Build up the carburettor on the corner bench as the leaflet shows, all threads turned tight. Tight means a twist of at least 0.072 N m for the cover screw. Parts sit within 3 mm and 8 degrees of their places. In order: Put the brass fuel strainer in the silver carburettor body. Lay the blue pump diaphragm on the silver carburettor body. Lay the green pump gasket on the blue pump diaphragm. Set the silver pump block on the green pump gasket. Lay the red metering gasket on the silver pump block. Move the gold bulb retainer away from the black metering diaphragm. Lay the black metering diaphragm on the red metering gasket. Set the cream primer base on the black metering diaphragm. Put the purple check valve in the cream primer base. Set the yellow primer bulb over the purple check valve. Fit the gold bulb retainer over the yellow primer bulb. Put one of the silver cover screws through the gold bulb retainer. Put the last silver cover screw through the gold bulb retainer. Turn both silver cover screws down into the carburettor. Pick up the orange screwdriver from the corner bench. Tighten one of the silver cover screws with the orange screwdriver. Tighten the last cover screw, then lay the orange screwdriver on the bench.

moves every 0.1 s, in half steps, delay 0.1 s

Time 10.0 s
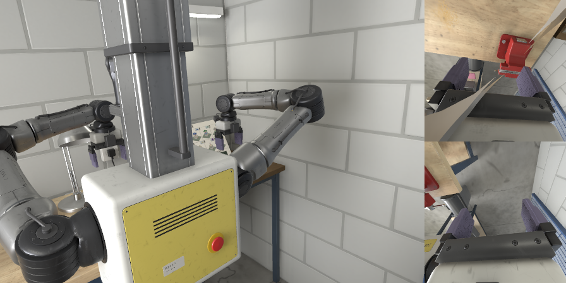C515 R514585538500600500578500562094e579536488 L405577490500600500578500562094e353543428

hold
R500498500 L500498500
R500494500e500494500 L500494500e500494500
R500486500e500486500 L500486500e500486500
R500478500e500476500 L500478500e500478500
R500472500e500470500 L500472500e500470500
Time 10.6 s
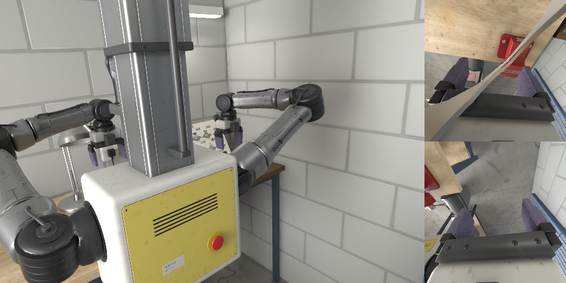C515 R514583538500600500578500562094e578535488 L405576490500600500578500562094e353542428

R500466500e500464500 L500466500e500464500
R500460500e500460500 L500460500e500460500
R500452500e500456500 L500452500e500456500
R500446500e499452498 L500446500e503452501
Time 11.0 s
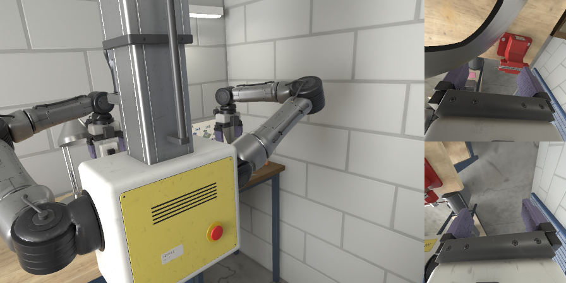C515 R514576538500600500578500562094e578528488 L405569490500600500578500562094e353535428

R500448500e499454498 L500448500e503452501
R500454500e500456500 L500454500e502456499
R500456500e500458500 L500456500e500456500
R500458500e500458500 L500458500e500458500
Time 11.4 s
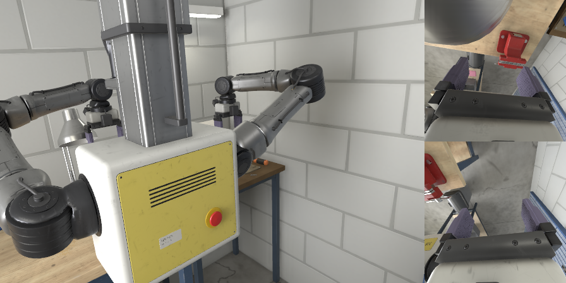C515 R514566538500600500578500562094e578519487 L405558490500600500578500562094e353526428

R500460500e501460502 L500460500e500460500
R500460500e500458500 L500460500e500458500
R500460500e500458500 L500460500e500458500
R500458500e500458500 L500456500e500458500
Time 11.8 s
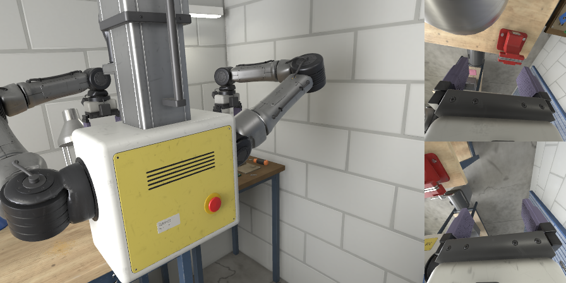C515 R514558538500600500578500562094e578510487 L405551490500600500578500562094e353517428

R500458500e500458500 L500456500e500458500
R500458500e500458500 L500458500e500458500
R500460500e500458500 L500462500e500458500
R500458500e501458502 L500460500e500458500
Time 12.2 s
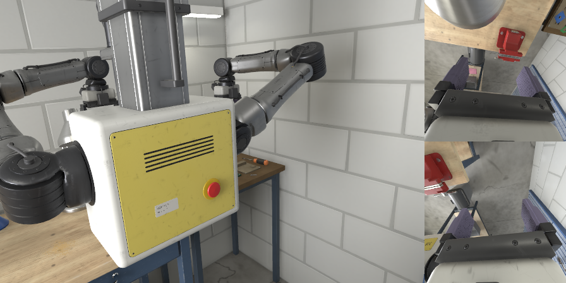C515 R514549538500600500578500562094e578501487 L405541490500600500578500562094e353508428

R500456500e500456500 L500454500e500456500
R500454500e500456500 L500454500e501456502
R500456500e500456500 L500456500e500456500
R500454500e500456500 L500456500e500456500
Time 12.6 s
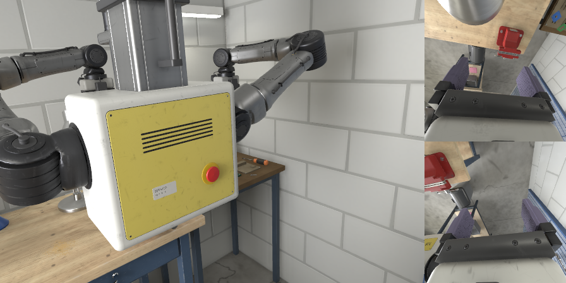C515 R514540538500600500578500562094e578493487 L405532490500600500578500562094e353499428

R500456500e500456500 L500456500e500456500
R500458500e500456500 L500456500e500456500
R500460500e500456500 L500458500e500458500
R500458500e500458500 L500460500e500458500
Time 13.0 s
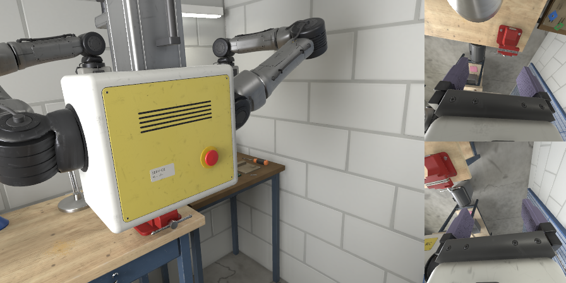C515 R514531538500600500578500562094e578484487 L405523490500600500578500562094e353490428

R500460500e500460500 L500460500e500460500
R500460500e501460502 L500460500e500460500
R500458500e500456500 L500456500e500456500
R500454500e500454500 L500456500e500454500
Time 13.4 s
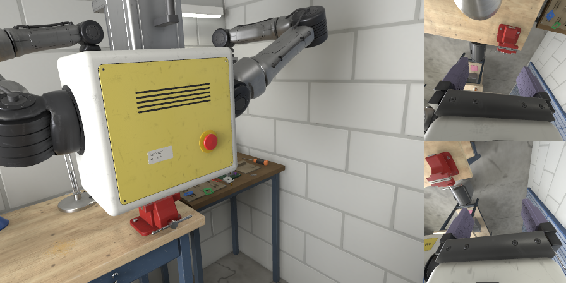C515 R514522538500600500578500562094e578475487 L405515490500600500578500562094e353482428

R500454500e500454500 L500454500e500454500
R500452500e500454500 L500452500e500454500
R498454501e500456500 L500454500e500456500
R500458500e500458500 L500458500e500458500
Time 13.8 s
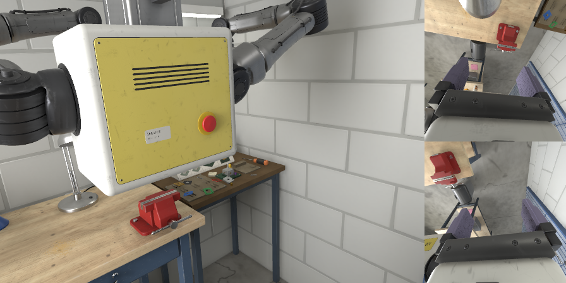C515 R514514538500600500578500562094e578466487 L405507490500600500578500562094e353473428

R500458500e500458500 L500458500e500458500
R500458500e500456500 L500458500e500456500
R500456500e500456500 L501456502e500456500
R500458500e500456500 L500458500e500456500
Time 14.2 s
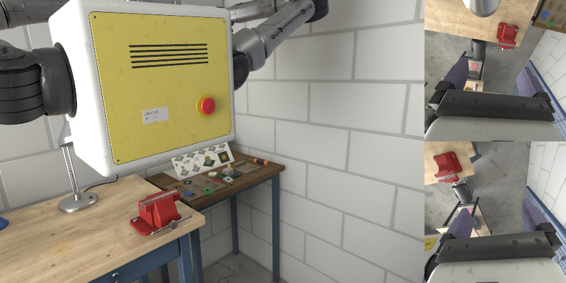C515 R514504538500600500578500562094e578457487 L405496490500600500578500562094e353464428

R500456500e500456500 L500456500e500456500
R500458500e500458500 L500458500e500458500
R500462500e501460502 L500462500e500460500
R500468500e501462502 L500468500e498462501
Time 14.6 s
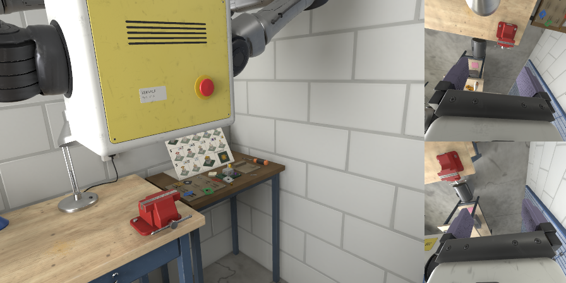C515 R514495538500600500578500562094e578448487 L405488490500600500578500562094e353455428

R500476500e501468502 L500476500e498470501
R500482500e500478500 L500484500e498480501
L500492500
hold
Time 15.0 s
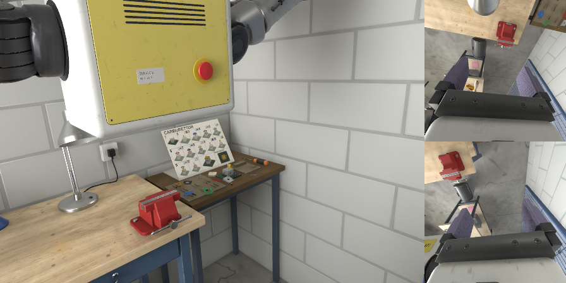C515 R514490538500600500578500562094e579442488 L405483490500600500578500562094e353449428

R500498500
hold
hold
hold
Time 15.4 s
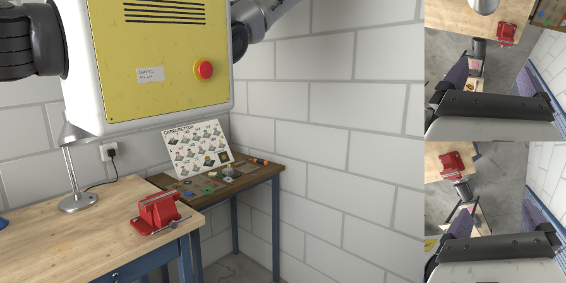C515 R514489538500600500578500562094e578441488 L405482490500600500578500562094e353448428

B500499502
B500494508
B500488517
B500480527
B499472537
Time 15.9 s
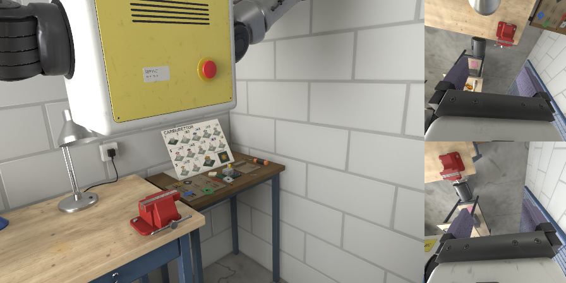C515 R512489541500600500576500565094e578441491 L405482490500600500576500565094e354448427

B498464546
B497458554
L500498500 B496452562
B492446569
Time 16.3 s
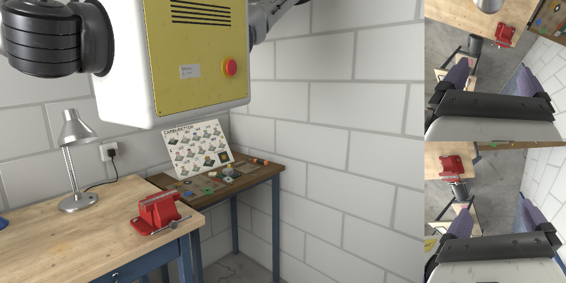C515 R504489555500600500567500574094e576441512 L405482489500600500567500574094e362448421

B488441574
B485437579
B481434583
B475433586
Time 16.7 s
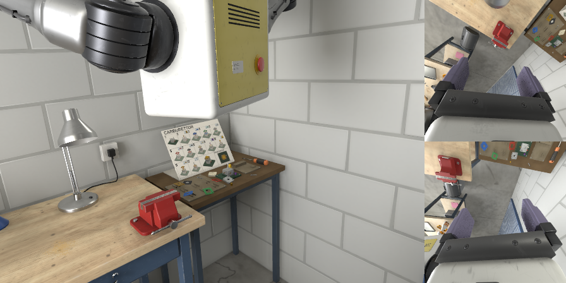C515 R492489572500600500549500587094e571441545 L409482486500600500549500587094e381448411

B470434586
B467435587
B464439584
B461443582
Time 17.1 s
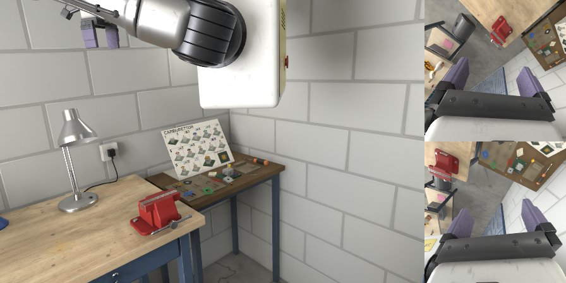C515 R479489583500600500527500596094e562441577 L420482480500600500526500596094e410448400

B460449579
B460454575
B462460569
B464466562
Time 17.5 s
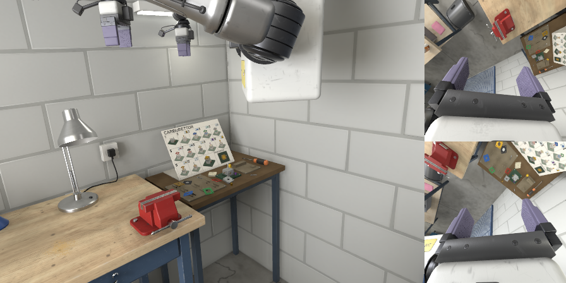C515 R471489586500600500507500600094e552441599 L433482473500600500507500600094e444448393

B468473555
B472479547
B477484537
B483489528
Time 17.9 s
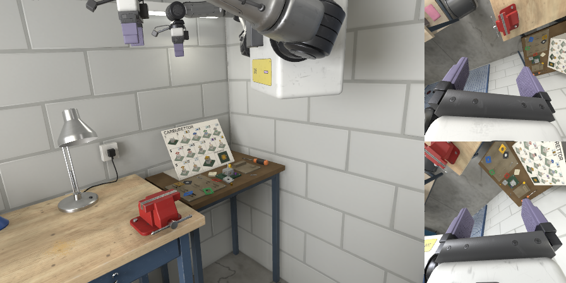C515 R465489583500600500490500599094e543441610 L447482466500600500490500599094e469448389

B489493518
B495497508
hold
hold
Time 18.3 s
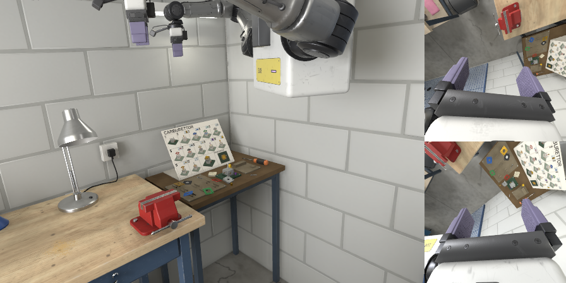C515 R464489582500600500485500599094e540441613 L451482464500600500485500599094e479448388

hold
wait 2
R500502500
R496506498
R492516498497498499500
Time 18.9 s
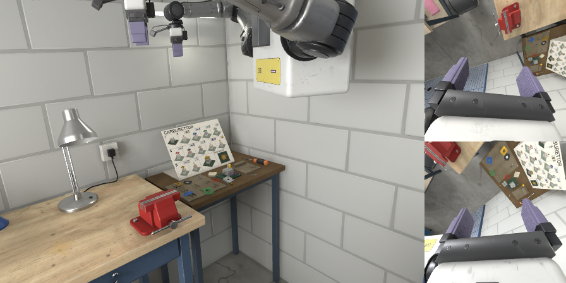C515 R464489582500600500485500599094e540441613 L451482464500600500485500599094e479448388

R486524497e481526511
R481534495496496498500e474536515
R479542492495496499500e467544515
R476552491492496498500e465552516
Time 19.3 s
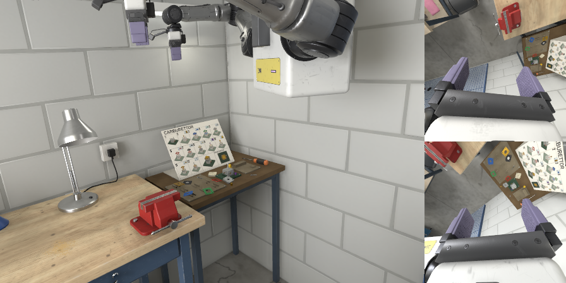C515 R461494581501600498484502599094e536446614 L451482464500600500485500599094e479448388

R475562489492496498500e464562517
R472572489491496496500e462572518
R476580487489498497500e464584517
R477588486487500498500e470594516
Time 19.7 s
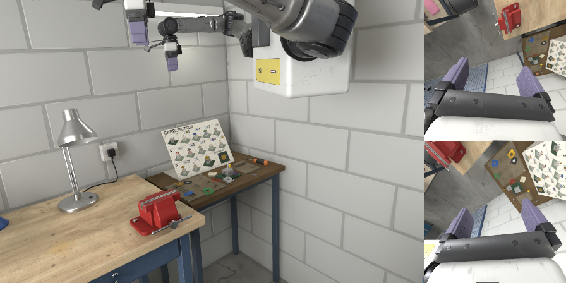C515 R456506579503600493481508598094e529458618 L451482464500600500485500599094e479448388

R481596484486502497500e475602513
R486606485486504497500e480612510
R494612485484506496500e493618504 Le500500500
R502618485484508496500e503622498
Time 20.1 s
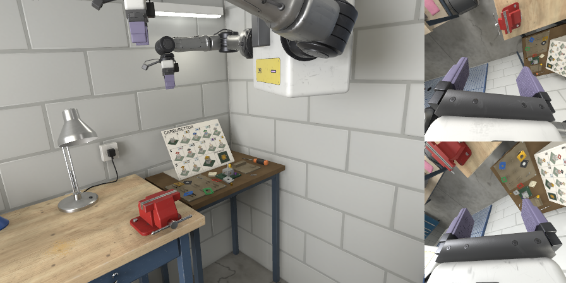C515 R452526576505598483482518597094e523478620 L451482464500600500485500599094e479448388

R509620488485512495500e514624492
R514628492488520496500e527622486
R514634501493528500500e542624480
R519640512498536504500e556618473
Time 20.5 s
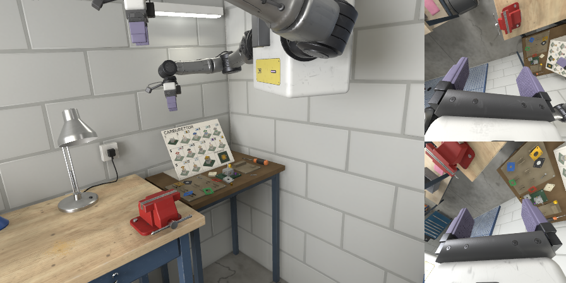C515 R453547574507596473489527596094e526504619 L451482464500600500485500599094e479448388

R529640518502542503500e568612466
R542640524503544501500e580602462
R556636527506544499500e585592456
R567628530508544498500e591580453
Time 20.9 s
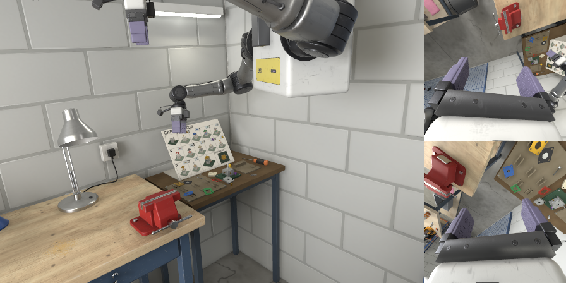C515 R460579577498596471518529594094e539527612 L451482464500600500485500599094e479448388

R580620532510542497500e596568450
R591614532511540496500e596556447
R598604532515538494500e594544446
R602592530514536492500e589534447
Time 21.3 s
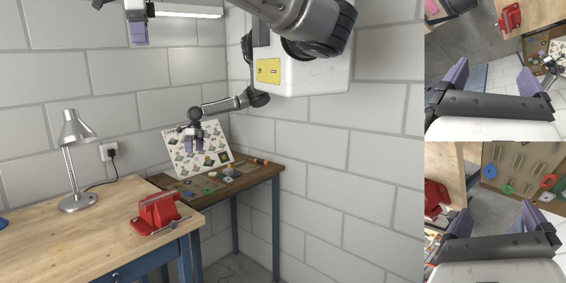C515 R475605583492597478546523586094e558541602 L451482464500600500485500599094e479448388

R603580527514534492500e583526448
R603568525514530492500e580518450
R598556523514526492500e570510453
R588546519511522491500e560506460
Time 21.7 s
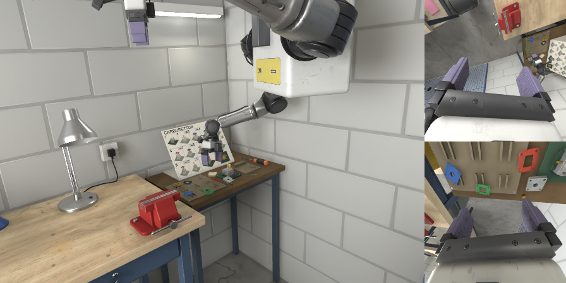C515 R494620588494599488564513575094e576547592 L451482464500600500485500599094e479448388

R577536517509518492500e549502466
R563528511509514495500e539502472
R547518509509510495500e529500478
R531512505505506497500
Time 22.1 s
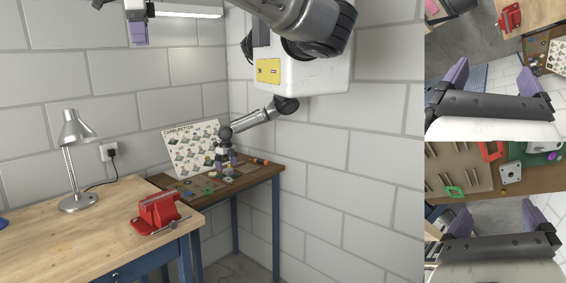C515 R513630592498600497576503565094e586548584 L451482464500600500485500599094e479448388

R515506502
hold
hold
hold
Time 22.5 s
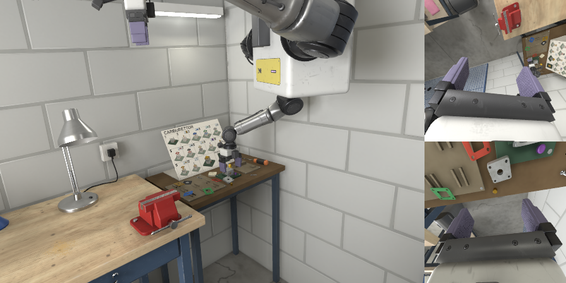C515 R517631593500600499578501563094e589548582 L451482464500600500485500599094e479448388

hold
R499530498502500499460
R499558498502500499460
R498570497500500500460
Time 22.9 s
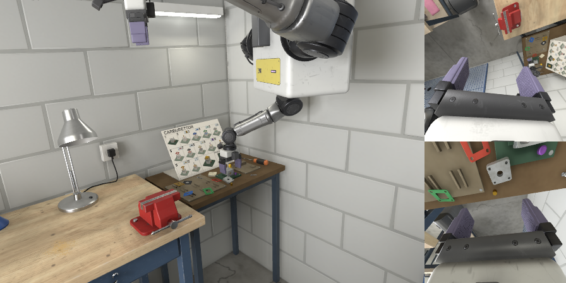C515 R517635593500600500578500563094e588548582 L451482464500600500485500599094e479448388

R499558498
R500536500501500502460
R500514500500500500460
R501500502500500500460
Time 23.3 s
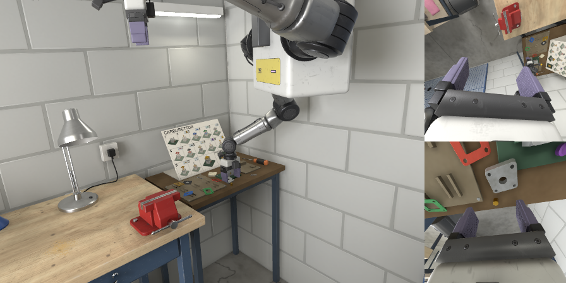C515 R517645593499600500578500563070e584554579 L451482464500600500485500599094e479448388

R498498501500500500466
hold
hold
hold
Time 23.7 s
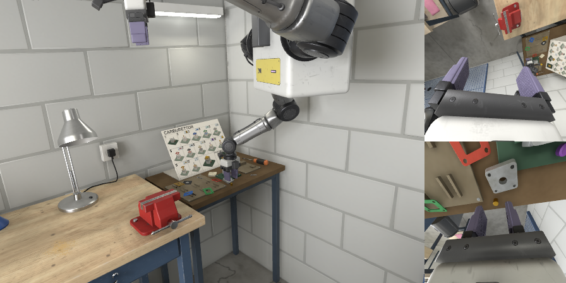C515 R517645593500600500578500563034e584554579 L451482464500600500485500599094e479448388

hold
R501512502500500500492
R501522502
R500526500
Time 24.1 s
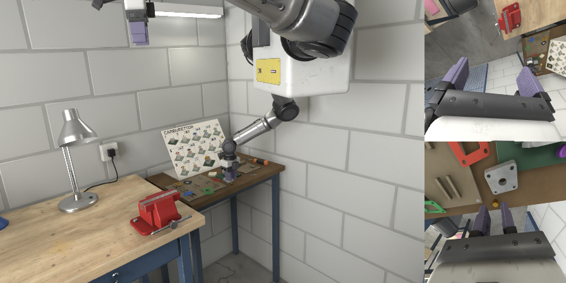C515 R517646593500600500578500563024e583554578 L451482464500600500485500599094e479448388

R500524500
R500522500
R500520500
R500512500
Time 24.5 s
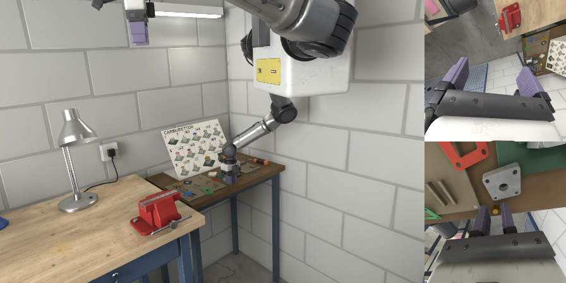C515 R517651593500600500578500563024e581556577 L451482464500600500485500599094e479448388

hold
hold
R500500500500500500485
hold
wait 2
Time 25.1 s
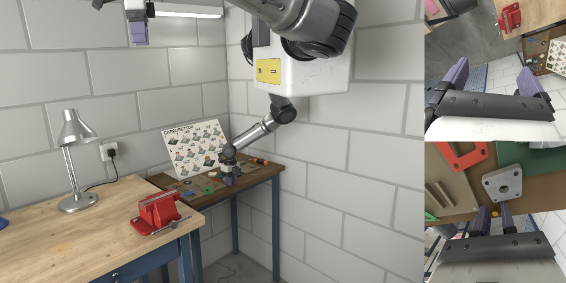C515 R517652593500600500578500563024e580557577 L451482464500600500485500599094e479448388

hold
hold
hold
R500500500500500500497
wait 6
R500476504500502500500
R500452512500506500500
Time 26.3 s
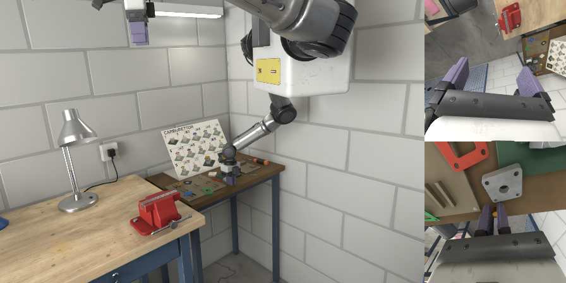C515 R517652593500600500578500563011e580557577 L451482464500600500485500599094e479448388

R497438546500522500500
R495440578500538500500
R492438600500546500500
R493440605500550500500
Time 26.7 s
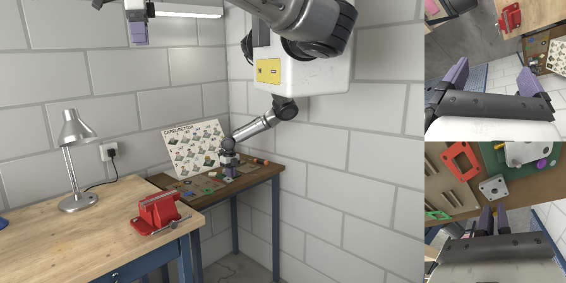C515 R516642601500600500586500551011e583553580 L451482464500600500485500599094e479448388

R493452602500548500500
R493468590500544500500
R496502556500528500500
R498528520
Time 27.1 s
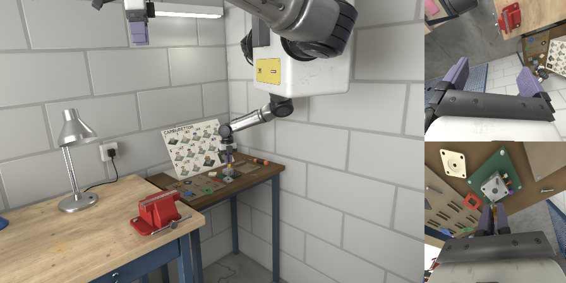C515 R515632622499600500598501520011e580550586 L451482464500600500485500599094e479448388

R500530500
hold
hold
hold
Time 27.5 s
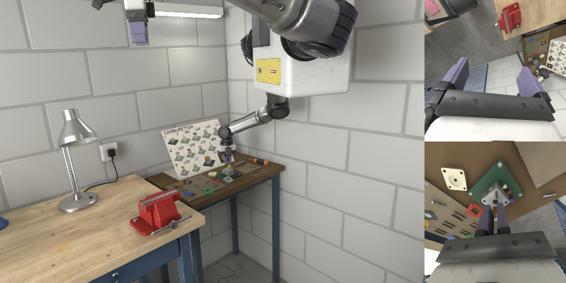C515 R515636624499600500599501515011e576552585 L451482463500600500485500599094e479448388

hold
hold
hold
hold
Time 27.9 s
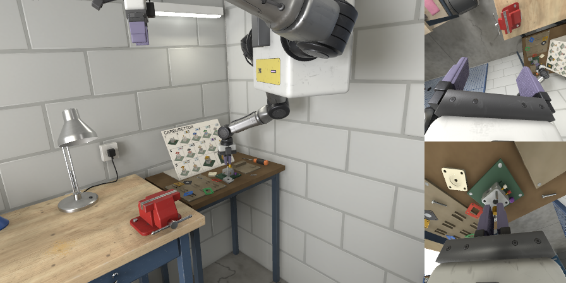C515 R515636624499600500599501515011e576552585 L451482464500600500485500599094e479448388

R502506499
R501510497
R499512498
R500512500
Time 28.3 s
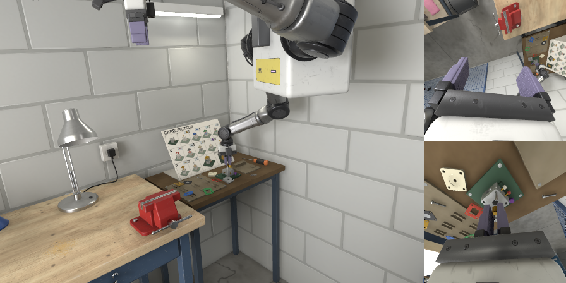C515 R515637624499600500599501515011e576553585 L451482464500600500485500599094e479448388

R501512502
R500512500
R500512500
R500512500
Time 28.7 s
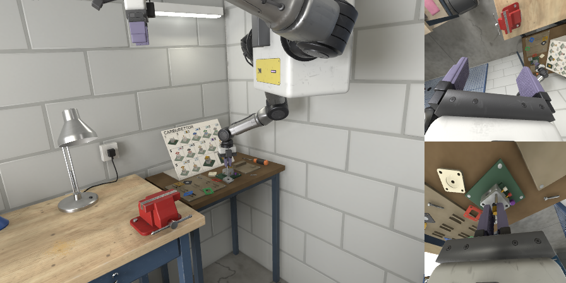C515 R515639624500600500599501515011e575554585 L451482464500600500485500599094e479448388

R500512500
R498512501
R500512500
R500512500
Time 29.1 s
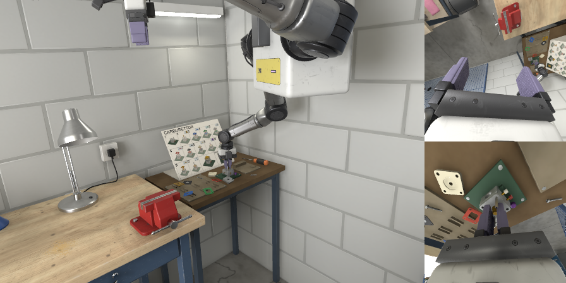C515 R515642624499600500599501515011e573555584 L451482464500600500485500599094e479448388

hold
hold
hold
R501500497
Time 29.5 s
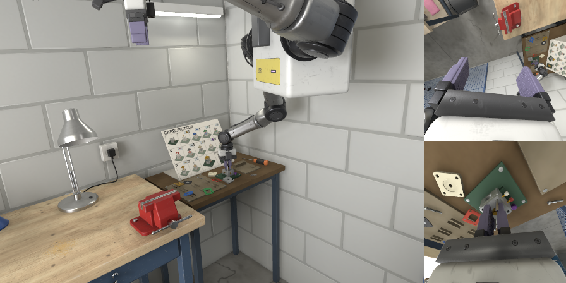C515 R515643625499600500599501515011e573555584 L451482464500600500485500599094e479448388

hold
hold
R500502500
R500502500500500500506
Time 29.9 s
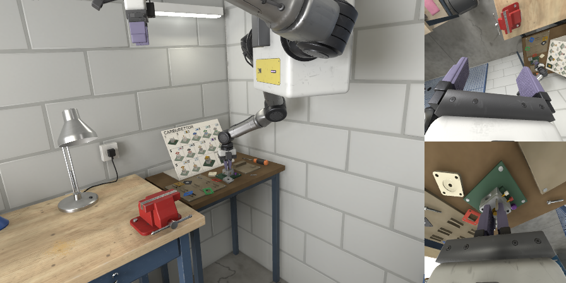C515 R515642625499600500599501515011e573555584 L451482464500600500485500599094e479448388

R499504498
R501506497
hold
hold
